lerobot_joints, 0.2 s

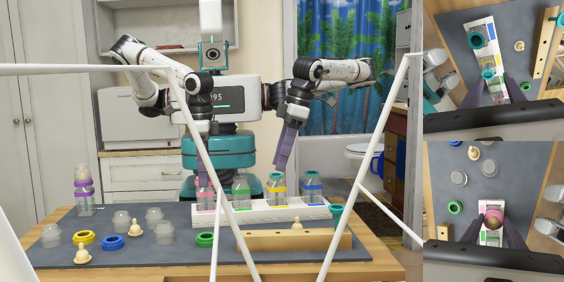R joints 126 5 -128 82 -46 68 147, 482 -27 987, 0 0 -100, -100 3 0, 52. L joints 111 48 -101 95 116 -81 -44, 479 176 1021, 0 -30 -95, 100 0 0, 52. Torso joints 343. Base. Camera 1524 50 1285, -98 -5 -18, -4 100 -5
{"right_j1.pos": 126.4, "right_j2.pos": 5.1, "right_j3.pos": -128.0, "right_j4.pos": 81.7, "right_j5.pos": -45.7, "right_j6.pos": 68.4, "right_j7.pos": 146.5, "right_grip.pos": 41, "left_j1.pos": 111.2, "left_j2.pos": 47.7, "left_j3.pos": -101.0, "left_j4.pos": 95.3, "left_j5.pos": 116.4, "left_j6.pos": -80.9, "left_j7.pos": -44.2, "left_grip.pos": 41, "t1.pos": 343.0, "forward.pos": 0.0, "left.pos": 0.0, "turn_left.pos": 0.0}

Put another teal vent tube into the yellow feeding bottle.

{"right_j1.pos": 126.1, "right_j2.pos": 5.1, "right_j3.pos": -128.0, "right_j4.pos": 81.9, "right_j5.pos": -46.0, "right_j6.pos": 68.2, "right_j7.pos": 145.9, "right_grip.pos": 53, "left_j1.pos": 110.8, "left_j2.pos": 40.1, "left_j3.pos": -103.7, "left_j4.pos": 84.4, "left_j5.pos": 114.0, "left_j6.pos": -83.9, "left_j7.pos": -48.0, "left_grip.pos": 36, "t1.pos": 345.8, "forward.pos": 0.0, "left.pos": 0.0, "turn_left.pos": 0.0}
